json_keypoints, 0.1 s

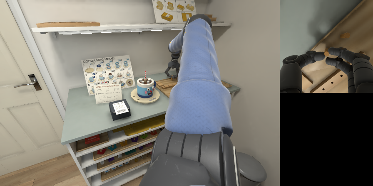R 387 -1221 47, 5 -14 -99, -99 -14 -3, 3, tips 0 -15 158, 15 14 161, -15 8 158. Base. Head -60 32. Camera 99 -89 561, 43 -73 -53, -86 -51 0
{"arm": {"points": [380.6, -1204.7, 165.5, 398.3, -1219.8, 47.2, 375.3, -1223.1, 46.4], "thumb": [0.0, -14.5, 158.2], "index": [15.2, 13.9, 160.5], "middle": [-15.2, 8.5, 158.5]}, "base": [0.0, 0.0, 0.000], "head": [-1.040, 0.553]}

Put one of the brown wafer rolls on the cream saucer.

{"arm": {"points": [381.4, -1204.3, 184.3, 397.5, -1219.7, 65.9, 377.7, -1222.4, 65.3], "thumb": [0.0, -10.7, 155.8], "index": [15.2, 8.8, 158.3], "middle": [-15.2, 9.0, 158.8]}, "base": [0.0, -0.1, 0.000]}
